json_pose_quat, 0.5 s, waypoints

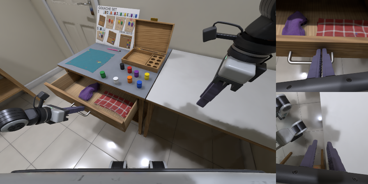R 339 -231 898, 0 0 -100, 76 -64 0, 29. L 429 337 680, 59 -30 -75, -32 -94 12, 4. Base. Head 0 50. Camera 146 0 1169, 64 0 -77, 0 -100 0
{"right": {"position": [0.339, -0.231, 0.898], "rotation": [0.002, 0.907, 0.422, 0.001], "gripper": 0.029}, "left": {"position": [0.429, 0.337, 0.680], "rotation": [0.112, 0.925, -0.133, 0.337], "gripper": 0.004}, "base": [0.000, 0.000, 0.000], "head": [0.000, 0.873]}

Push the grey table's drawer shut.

{"right": {"position": [0.340, -0.231, 0.898], "rotation": [0.001, 0.907, 0.422, 0.000]}, "left": {"position": [0.533, 0.286, 0.679], "rotation": [0.143, 0.881, -0.126, 0.433], "gripper": 0.007}, "base": [0.000, 0.000, 0.001]}
